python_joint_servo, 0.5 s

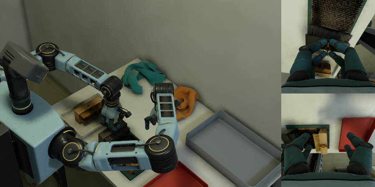R joints 122 62 -121 108 -76 84 -41, 452 -285 169, 0 0 -100, -13 -99 0, 91, tips 19 -54 131, 19 54 131, -19 54 131, -19 -54 131. L joints 88 4 -93 89 -92 87 -89, 402 -76 100, 0 0 -100, -99 -10 0, 3, tips 19 9 132, 19 -10 131, -19 -11 131, -19 9 131. Torso joints 640. Base. Camera -506 -957 1497, 56 45 -69, 65 -76 2
right.servo_j([2.137, 1.077, -2.108, 1.892, -1.334, 1.465, -0.710])
right.gripper.move(0.091)
right.move_thumb(0.019, -0.054, 0.131)
right.move_index(0.019, 0.054, 0.131)
right.move_middle(-0.019, 0.054, 0.131)
right.move_ring(-0.019, -0.054, 0.131)
left.servo_j([1.536, 0.063, -1.615, 1.550, -1.610, 1.523, -1.551])
left.gripper.move(0.003)
left.move_thumb(0.019, 0.009, 0.132)
left.move_index(0.019, -0.010, 0.131)
left.move_middle(-0.019, -0.011, 0.131)
left.move_ring(-0.019, 0.009, 0.131)
torso.move(0.640)
base.move(0.000, 0.000, 0.000)

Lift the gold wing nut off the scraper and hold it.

right.servo_j([2.137, 1.076, -2.108, 1.891, -1.334, 1.465, -0.710])
right.gripper.move(0.092)
right.move_thumb(0.019, -0.053, 0.131)
left.servo_j([1.537, 0.062, -1.615, 1.546, -1.609, 1.523, -1.553])
left.gripper.move(0.000)
left.move_thumb(0.019, -0.005, 0.125)
left.move_index(0.019, 0.010, 0.121)
left.move_middle(-0.019, 0.009, 0.122)
left.move_ring(-0.019, -0.010, 0.121)
